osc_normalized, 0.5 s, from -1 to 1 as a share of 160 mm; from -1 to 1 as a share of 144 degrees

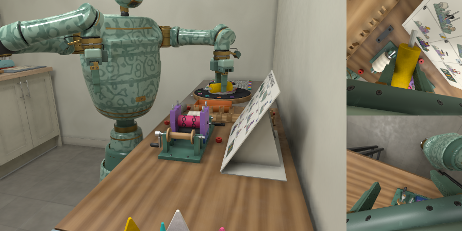R 363 -330 260, 0 0 -100, -90 43 0, 110. L 519 144 195, 0 0 -100, 90 -43 0, 37. Base. Camera 1169 -743 424, -69 65 -30, 69 72 -3

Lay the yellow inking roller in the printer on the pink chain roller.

[0.000, 0.000, 0.000, 0.000, 0.000, 0.000, -1.00, -0.128, -0.701, 0.067, 0.000, -0.002, -0.170, 0.47, 0.000, 0.000, 0.000]
